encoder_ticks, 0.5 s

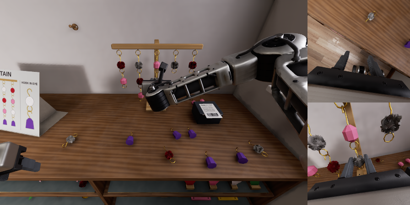R joints 106 35 -122 110 14 -85 -65, 598 -210 1009, 93 -33 -18, -33 -94 0, 31. L joints 66 68 -60 136 71 -93 -116, 376 240 931, 34 0 -94, 0 -100 0, 56. Torso joints 359. Base. Head -19 35. Camera 123 -29 1248, 77 -27 -58, -33 -94 0
3253,2446,655,3298,2209,1080,1313,31,2801,2817,1363,3597,2855,991,725,56,359,0,0,2048,1827,2450

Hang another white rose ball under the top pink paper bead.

3253,2446,655,3298,2210,1081,1313,62,2801,2817,1363,3597,2855,991,725,56,359,0,0,2048,1827,2450
